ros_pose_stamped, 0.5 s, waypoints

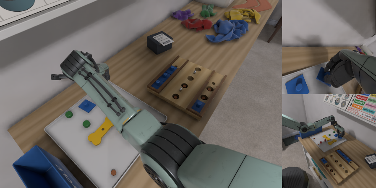R 830 -67 68, 0 0 -100, 69 -72 0, 9, tips 19 42 149, 31 69 150, 8 71 150, -13 49 72. Base. Camera 362 101 573, 47 -42 -78, -69 -72 -3
pose: {position: {x: 0.8296, y: -0.0671, z: 0.0678}, orientation: {x: 0.928, y: 0.372, z: 0.001, w: 0.001}}
gripper: {position: 0.0087}
thumb: {thumb_x: 0.0194, thumb_y: 0.0420, thumb_z: 0.1487}
index: {index_x: 0.0309, index_y: 0.0689, index_z: 0.1501}
middle: {middle_x: 0.0078, middle_y: 0.0707, middle_z: 0.1500}
ring: {ring_x: -0.0134, ring_y: 0.0492, ring_z: 0.0722}
base: {forward: 0.0000, left: 0.0000, turn_left: 0.000}

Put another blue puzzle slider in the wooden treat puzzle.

pose: {position: {x: 0.7707, y: -0.1456, z: 0.1177}, orientation: {x: 0.905, y: 0.426, z: 0.005, w: 0.004}}
gripper: {position: 0.0000}
thumb: {thumb_x: 0.0202, thumb_y: 0.0515, thumb_z: 0.1457}
index: {index_x: 0.0299, index_y: 0.0655, index_z: 0.1487}
middle: {middle_x: 0.0077, middle_y: 0.0660, middle_z: 0.1480}
ring: {ring_x: -0.0134, ring_y: 0.0502, ring_z: 0.0690}
base: {forward: 0.0002, left: 0.0000, turn_left: 0.000}
